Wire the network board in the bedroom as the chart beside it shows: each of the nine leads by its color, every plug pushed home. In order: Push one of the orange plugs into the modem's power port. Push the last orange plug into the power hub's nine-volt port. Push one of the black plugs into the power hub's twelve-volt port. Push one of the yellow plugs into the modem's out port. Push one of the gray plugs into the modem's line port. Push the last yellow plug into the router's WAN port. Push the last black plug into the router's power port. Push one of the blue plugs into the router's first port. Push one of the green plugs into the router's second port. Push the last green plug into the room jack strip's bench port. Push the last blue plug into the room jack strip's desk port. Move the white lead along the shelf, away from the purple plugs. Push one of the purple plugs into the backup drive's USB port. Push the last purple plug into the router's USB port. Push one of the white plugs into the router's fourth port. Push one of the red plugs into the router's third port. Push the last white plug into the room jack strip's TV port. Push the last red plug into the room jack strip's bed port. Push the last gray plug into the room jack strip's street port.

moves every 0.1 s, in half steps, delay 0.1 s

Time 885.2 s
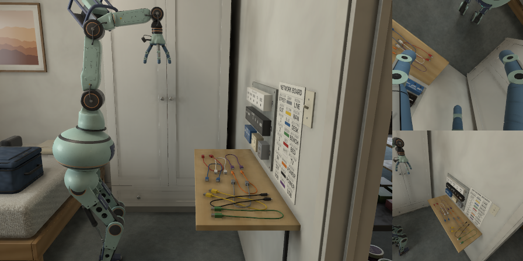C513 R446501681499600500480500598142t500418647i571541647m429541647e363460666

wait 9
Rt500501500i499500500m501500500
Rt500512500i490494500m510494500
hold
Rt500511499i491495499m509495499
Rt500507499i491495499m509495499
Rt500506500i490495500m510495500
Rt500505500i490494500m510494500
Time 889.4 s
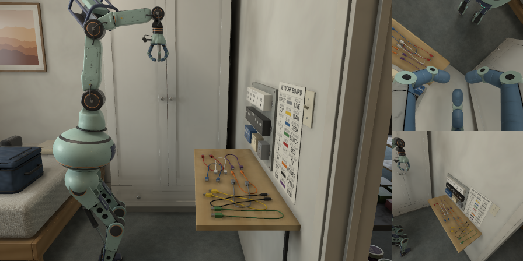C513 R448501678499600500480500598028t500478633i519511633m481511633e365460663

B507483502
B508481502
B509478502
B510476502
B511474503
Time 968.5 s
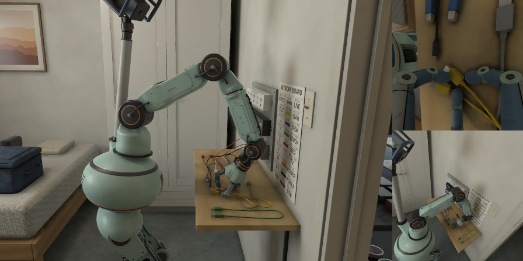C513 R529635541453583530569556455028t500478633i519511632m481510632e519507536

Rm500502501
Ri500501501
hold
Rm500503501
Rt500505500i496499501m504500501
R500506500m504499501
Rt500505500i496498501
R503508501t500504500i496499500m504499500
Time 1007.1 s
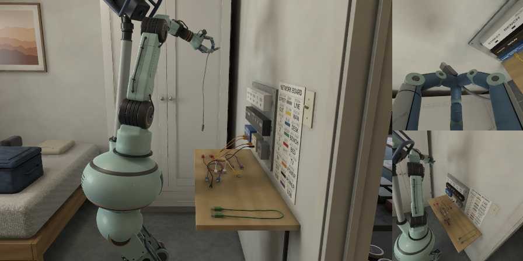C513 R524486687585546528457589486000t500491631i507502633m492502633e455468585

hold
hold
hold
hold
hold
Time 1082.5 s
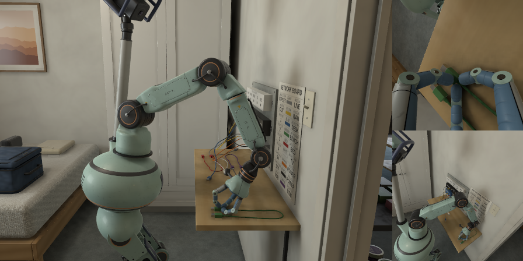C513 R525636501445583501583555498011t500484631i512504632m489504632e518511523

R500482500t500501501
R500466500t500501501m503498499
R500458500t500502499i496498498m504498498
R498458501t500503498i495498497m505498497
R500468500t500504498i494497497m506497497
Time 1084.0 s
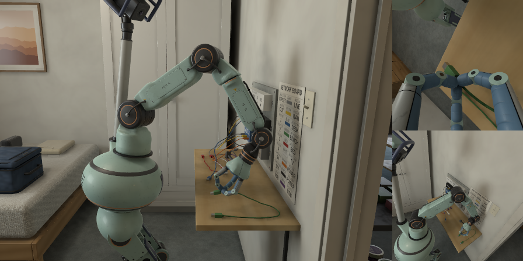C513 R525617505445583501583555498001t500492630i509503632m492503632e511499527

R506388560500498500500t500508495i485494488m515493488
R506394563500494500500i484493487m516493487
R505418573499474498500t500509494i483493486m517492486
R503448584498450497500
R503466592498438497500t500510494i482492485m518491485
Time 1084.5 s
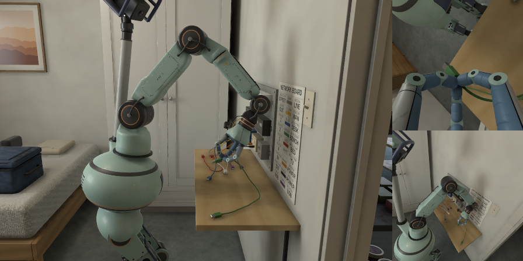C513 R527592522447584492584554509001t500492630i509503632m492503632e499482541

R502476590498436497500
R503480584498436497500
R506480585498434497500t500510493i481491484m519491484
R507480587498434497500
R507482587498436497500
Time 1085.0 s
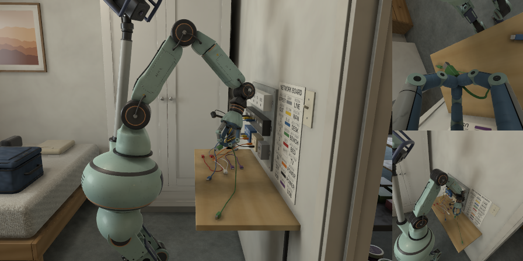C513 R529586545465585462565552555000t500493631i508503633m492503633e488474559

R510482587495436496500
R511482586495436496500t500511492i481491483m520491483
R511480589495436496500
R509482590495434496500
R510482587495436496500
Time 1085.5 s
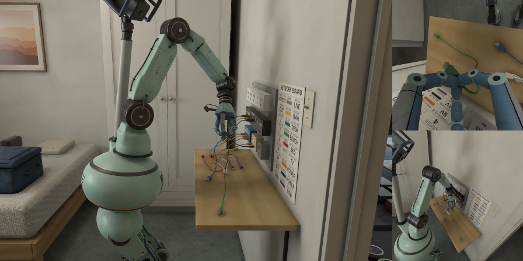C513 R532580568497584445524554581000t500493631i508503633m492503633e478471569

R511482589495434496500
R511482589495436496500
R511482589496436493500
R511482586496436493500
R512482588493434493500
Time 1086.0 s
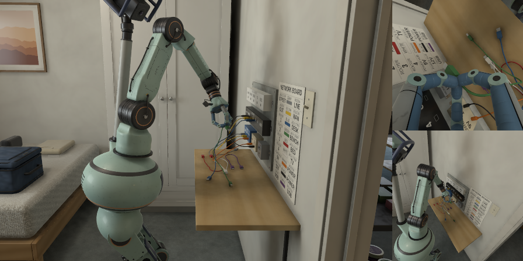C513 R536575593534580451476558578000t500493631i508503633m492503633e471469574

R514484587493434493500
R516488585493436493500
R518492582492436491500
R523500578490434492500
R530510571488436493500
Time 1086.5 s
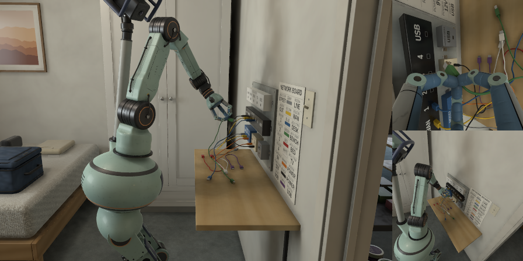C513 R542572616563574474441566546000t500493631i508503633m493503633e467468577

R540520564487436494500
R554532553486438497500
R564540539484446498500
R562532521490464499500
R553518508496482501500
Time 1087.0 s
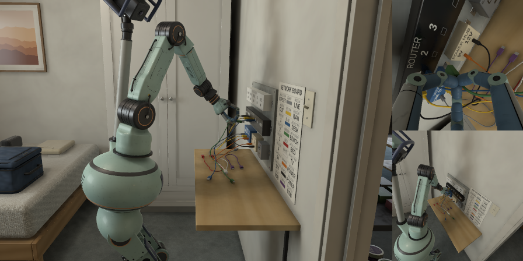C513 R555579632571570501430571501000t500493631i508503633m493503633e473472582

R533504500
R512500497
hold
hold
R506500498503502493500
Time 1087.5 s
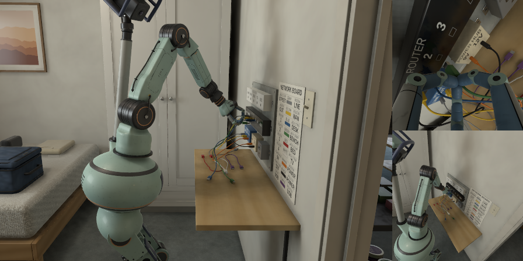C513 R561580633571571504429571497000t500493631i508503633m493503634e477474583

R512500499507502488500
R513500498508504487500
R513498498508504487500
R510500501506502491500
R507500500
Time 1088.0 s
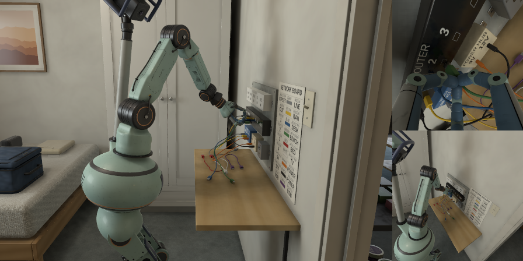C513 R564580632577563506437577503000t500493631i508503633m493503634e478475584

R507500500
hold
R504500499
R506500498
R504500499
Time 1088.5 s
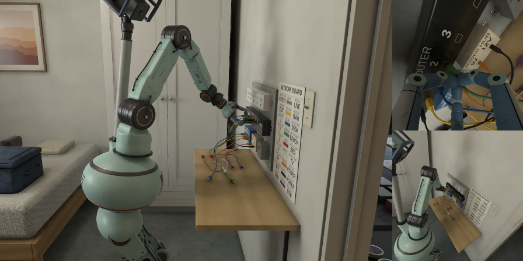C513 R565580633578563507437578503000t500493631i508503633m493503634e479475584

hold
hold
R504500499
R509500499
R512500499
R514500500
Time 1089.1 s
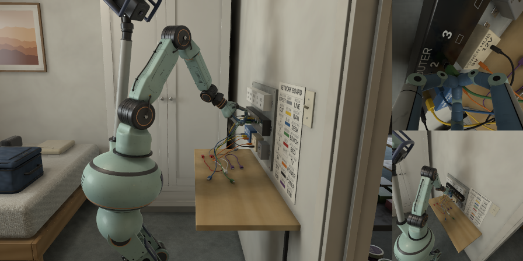C513 R566580632578563507437578503000t500493631i508503633m493503634e479476584

R516500499
R517498501
R520498501
R523500499
hold
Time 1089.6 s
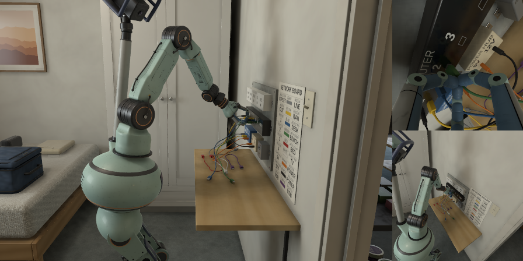C513 R568579633578563507437578503000t500493631i508503634m493504634e480476584

hold
hold
hold
R506502498
R497502499
R494504499
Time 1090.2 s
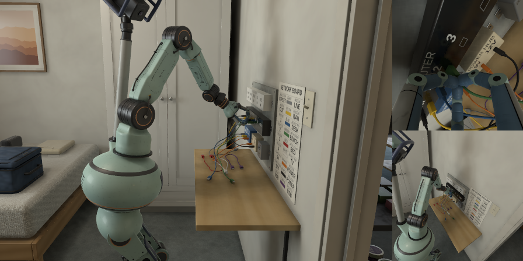C513 R568580633578563507437578503000t500493631i508504634m493504634e480476584

R492504498
hold
hold
R496500501
hold
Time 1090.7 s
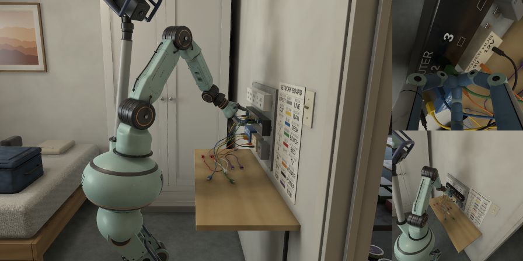C513 R567580632578562506437578504000t500493632i507502633m493503634e480476584

Rt500511492i483492486m518492485
Rt500508494i486494489m515493488
Rt500506496i489496493m511495492
Rt500503498i493498496m508497495
Rt500501499i494499496m506499496
Rt500495500i501503498m499503498
Rt500489500i509508498m491507498
Rt500487501i511509499m488509499
Ri511508500m488508500
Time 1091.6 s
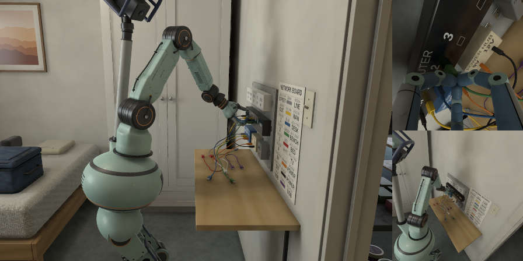C513 R567580632578563507437578503005t500488632i509504632m491504632e480476584

Rt500495500i506504501m494504501
hold
hold
hold
R498500501
R487492499
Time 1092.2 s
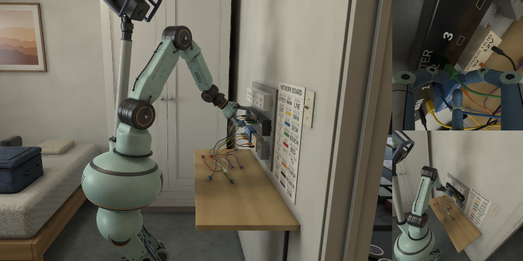C513 R567580632578563507437578503029t500478632i519511633m481511633e480476584

R470480498
R451466484501502502500
R435460464502508503500
R430466438502518503500
R436482415503526505500
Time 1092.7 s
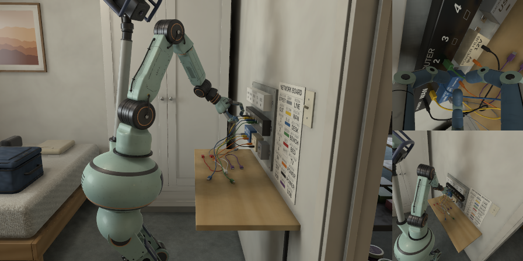C513 R555573627577563504437577507029t500478632i519511633m481511633e472470578

R445500402504534507500
R450514399504536509500
R453530399502540511500
R459546405503542512500
R465564415503542515500
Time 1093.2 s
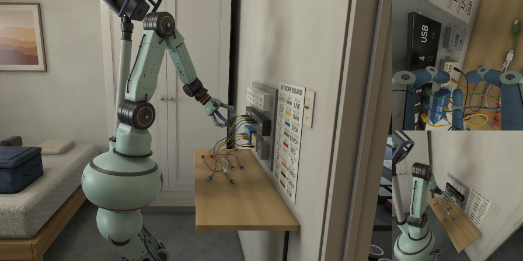C513 R541575601571568484438572530029t500478632i519511633m481511633e462465568

R472582425501542516500
R481594436499542517500
R491600443499544517500
R501602451501544516500
R510604457502544513500
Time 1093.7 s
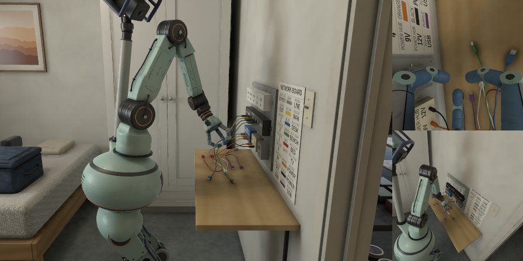C513 R535599582549578460445563555029t500478632i519511633m481511633e475471577

R519602463502544511500
R525600469504544509500
R524584479504538507500
R520560487504528502500
R513534494503516501500
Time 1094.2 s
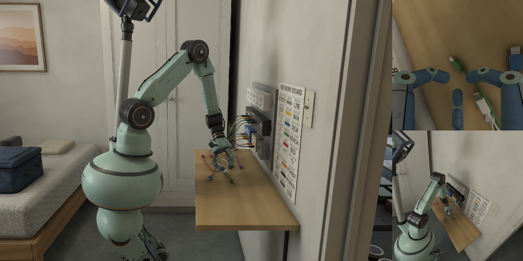C513 R539625573524582448465557574029t500478632i519511633m481511633e498490586

R505512497
hold
R500498500500500500500
R500500500
hold
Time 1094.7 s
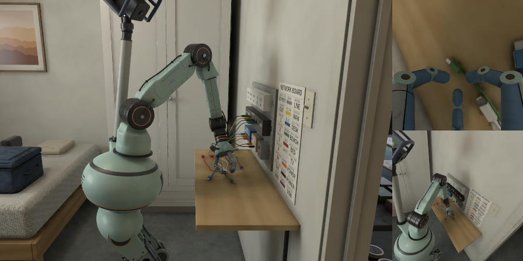C513 R540628573521582448469557576029t500478632i519511633m481511633e502494587

R502506496496504498500
R507514486491510497500
R509524482489510495500
R509532482493506497500
R504532485
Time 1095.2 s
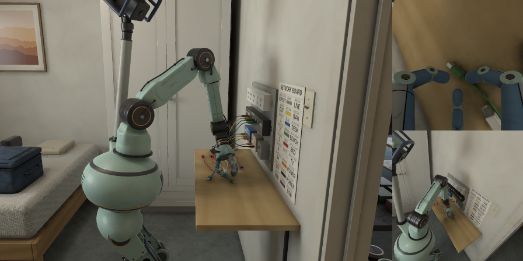C513 R542631570520579442474562574029t500478632i519511633m481511633e505499588

R503526491
R502516496
Ri499501500
hold
Ri499503501
Rm500503501
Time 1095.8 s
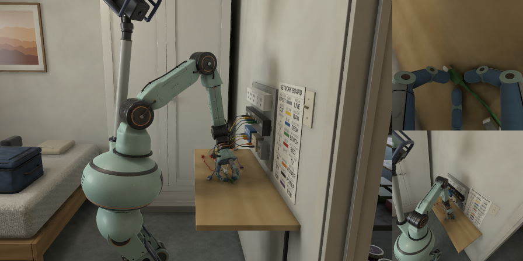C513 R542635568520579442474561575027t500477633i520509632m481509632e508503589

R501508497t500505500i496500501m504500501
Rm504499501
R502510499t500505500i495500500m505499500
R500510500t500504500i495500500m505499500
R498510501t500499500i495500500m505500500
R498512501i495500500m505500500
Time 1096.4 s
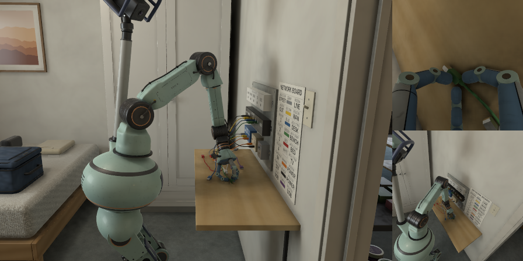C513 R542635568520579442475561575019t500482633i517506632m485506632e508503589

R498512501i495500500m505499500
Ri495501501m505500501
R500510500t500501500i495501501m505500501
Ri499504501m505500500
R502508499m506500500
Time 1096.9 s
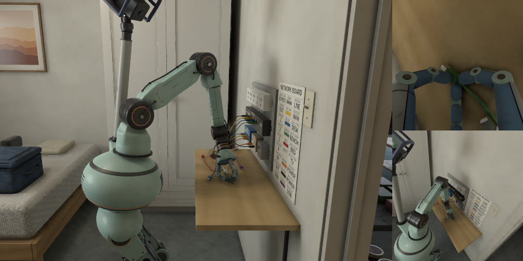C513 R542636569520579442474562574013t500479633i513503632m490503633e508503590

R502502499t500503499i495502498m504501498
R501492497t500505498i493500497m505500496
R501476497m505499496
R499462498t500503499i494499498m505498497
R498456501t500503499i494498497m506498496
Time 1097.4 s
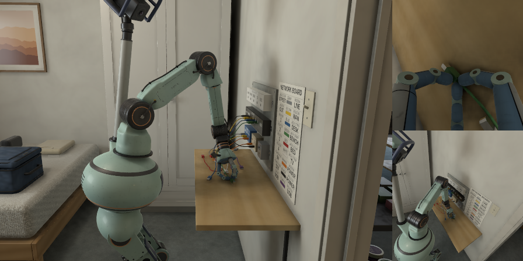C513 R542634569520579442474562574008t500483631i510504632m492503632e507501589

R500462500t500503499i493498496m507497496
R500474500t500503499i492497496m508497495
R500486500t500503499i491497495m509496494
Rt500504498i490496494m510496493
Rt500504498i489496493m511495492
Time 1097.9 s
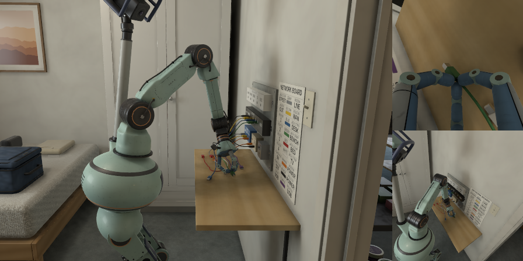C513 R542625569520579442475562574006t500486630i510503633m492502633e503495586

Rt500505498i488496492m512495491
Ri488495491m513495490
Rt500504499i487496491m514495490
Rt500504499i486495491m515495490
Rt500504498i485495490m516495489
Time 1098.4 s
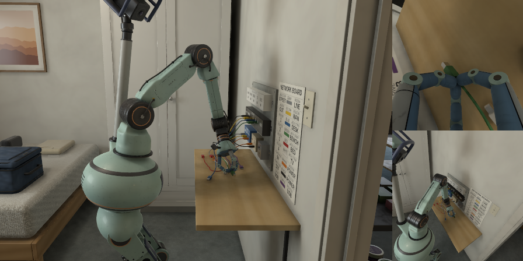C513 R542625569520579441475562574002t500489629i509502632m492501633e503495586

R500504500t500505498i484495489m517494488
R500516500t500506496i483494487m518493486
R500528500t500507496m519493485
R500534500t500508495i481494485
R500534500i481493485m520492484
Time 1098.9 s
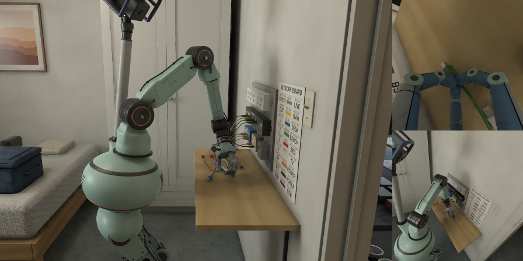C513 R542628569520579441474562574002t500490630i509501633m493500634e505497587

R500534500t500509494i480493484m521492483
R500528500i479493483m522492482
R500516500t500510493i479492482m522491481
hold
Rm522491481
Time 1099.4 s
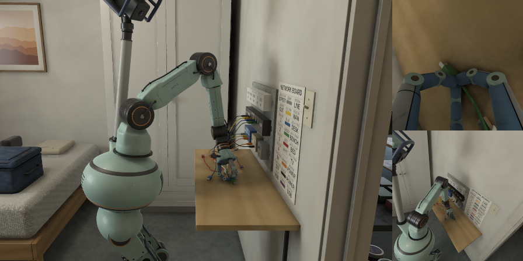C513 R542636569520578441475562574001t500490630i508500634m493500634e508503590

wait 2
Rt500509494i480492483m521491482
Rt500503497i489497489m512497489
Rt500493501i503505496m497505496
Rt500488503i511510499m488510499
Rt500488504i512511500m487511500
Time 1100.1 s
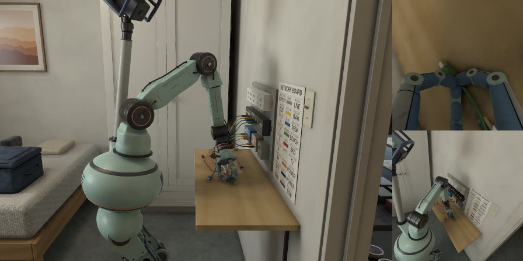C513 R542636569520578441475562574002t500490629i509500632m493501632e508503590

Rt500491503i510509502m488509502
Rt500497500i507508502m491508502
Ri505507502
Rm495506501
R500506500i504506502m496506502
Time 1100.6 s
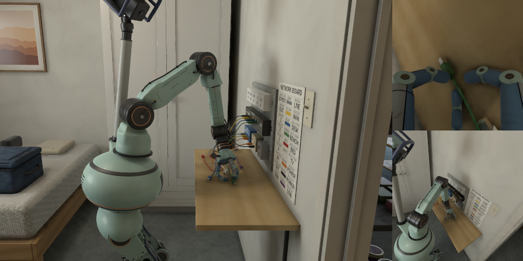C513 R542635569520579442475562575028t500477633i519509631m480510631e508503589

Rt500501500
Ri503506503
Rm498505503
Ri502506503
R500506500i502507503m499505503
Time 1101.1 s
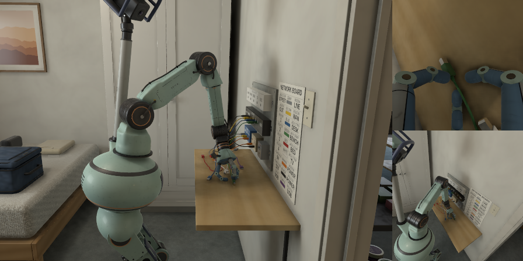C513 R542635569520579442474561575029t500478633i520510632m479511632e508503589

R500504500
hold
Ri501506502m500505502
hold
hold
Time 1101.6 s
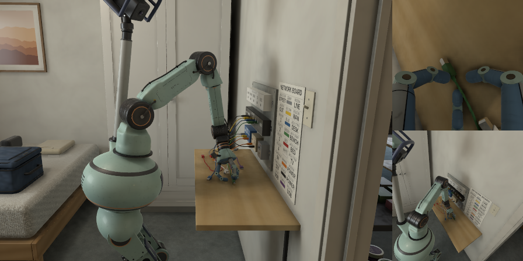C513 R542635569520579442474561575030t500478633i520511633m479512633e508502589

R500498500m501504502
R498490501i500505501m501504501
R500484500
R499480503i499498499m501498499
R494474516i499496499m500496499
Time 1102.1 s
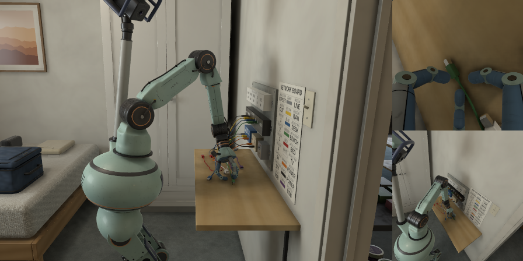C513 R542632569520579442475562574032t500478633i520516634m481515634e507501589

R490470528i499495499m500496499
R493478522i499497499
hold
R500500500
hold
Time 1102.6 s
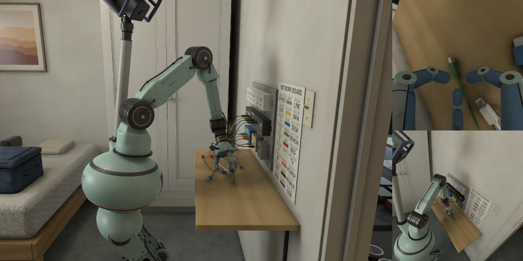C513 R541627573520579441475562574029t500478633i519511633m480511633e503497589

hold
hold
hold
hold
hold
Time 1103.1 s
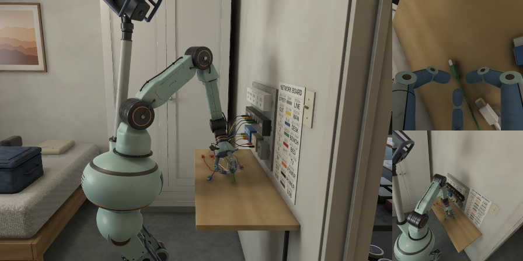C513 R541627573520579441475562574028t500478633i519511633m480511633e503497589

hold
hold
hold
hold
hold
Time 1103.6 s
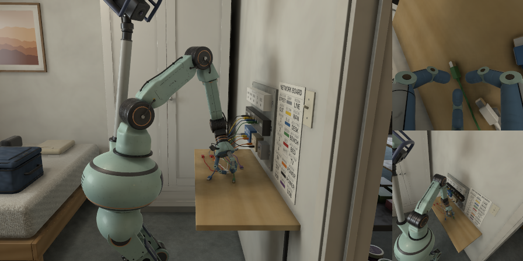C513 R541627573520579441475562574028t500478633i519511633m480511633e503497589

hold
hold
R507504500500510500500
R514506500500522500500
R518508498500528500500
R519508497500530500500
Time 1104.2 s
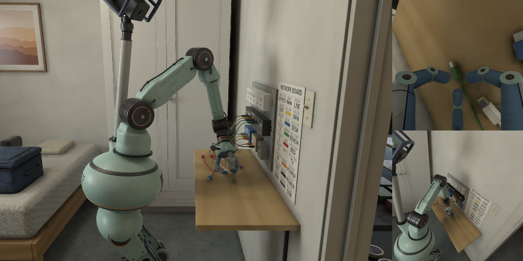C513 R542628573515579440481562576028t500478633i519511633m480511633e505499589

R519506497500530500500
R519510497500528500500
R512520492500518500500
R506530487500508500500
R502530489
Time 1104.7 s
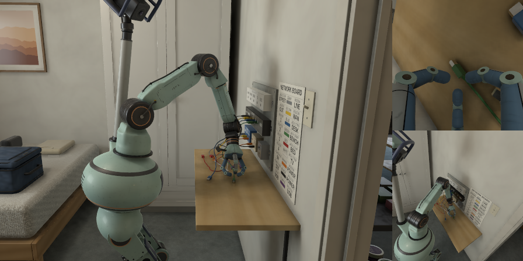C513 R546631572500578438500562578028t500478633i519511633m480511633e510505588

R501522494
hold
Rm500501500
hold
Ri500502501m501502500
Rt500505500i496500501m505499500
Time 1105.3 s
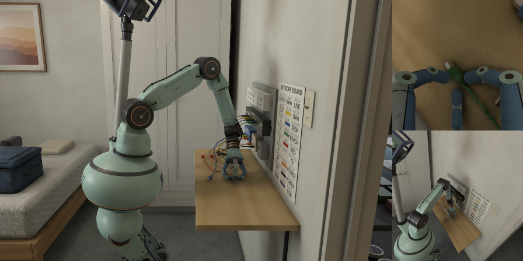C513 R546635570499579439501561579027t500478633i519509632m480510632e512508588

R499506498i496499501
R497508499
R498508501t500504500i495499500m505499500
R498508501t500499500i495499500m505499500
R499510503i495499500
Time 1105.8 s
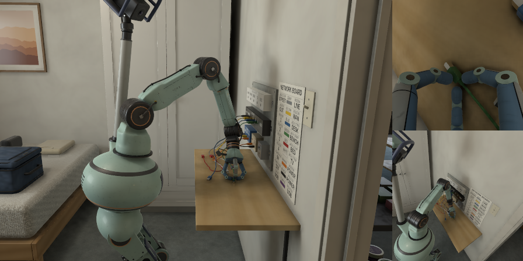C513 R546635570499579438501562579017t500483633i515507632m485507632e512508588

Ri495499500m505499500
R500510500i499503500m505499500
R500510500
Rt500501500m505499501
R500508500m504499501
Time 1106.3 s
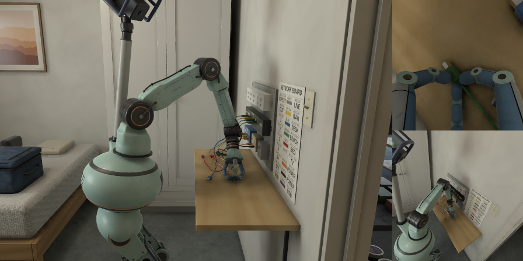C513 R546636571499579438501562579013t500480632i513504632m491503632e512509589

R500504500m505499500
R500496500t500505498i494501498m505499496
R499482498i494500498
R499468498t500505499m504499497
R500458500t500503499i494498497m505498496
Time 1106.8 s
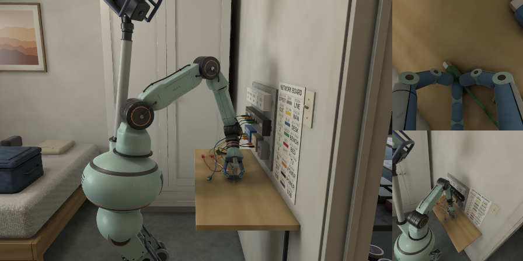C513 R546633571499579438501562579008t500484631i511505631m494502632e512508588

R501458502t500503499i494498497m506498496
R500468500t500503499i493497497m508497495
R499480498t500504499i492497496
R500490500t500504498i491496495m509496493
Rt500504498i490496494m511495492
